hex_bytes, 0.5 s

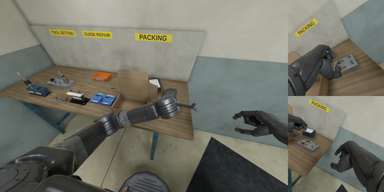R 387 361 211, -24 87 43, 14 -41 90, 19, tips 15 23 125, 15 70 126, 6 44 74, -10 40 66, -21 39 60. L 162 405 381, 24 91 33, -21 38 -90, 18, tips 17 -24 107, 17 -70 108, 6 -44 74, -10 -41 66, -22 -39 60. Base. Head 14 42. Camera 561, -1 69 73, 100 1 0

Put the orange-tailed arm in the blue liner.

805800800800800800CDA80080080080080080080080080080080080080080080082B80E8287F57E2814CFB800800800800800800800800800800800800800800800800800800800800
